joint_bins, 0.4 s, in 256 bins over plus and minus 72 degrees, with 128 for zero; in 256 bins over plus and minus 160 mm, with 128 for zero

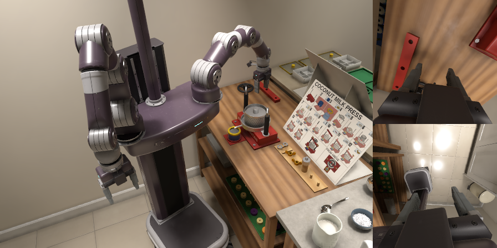R joints 31 -9 30 122 1 37 -31, 280 -319 1098, 1 0 -100, -1 -100 0, 78. L joints 107 66 21 51 0 42 -108, -93 681 865, 0 0 -100, -1 -100 0, 60. Torso joints 802. Base. Camera 931 -422 1831, -68 38 -63, 56 82 -11

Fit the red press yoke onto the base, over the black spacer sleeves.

128 127 128 129 128 128 127 213 129 129 127 127 128 129 127 164 128 100 138 124
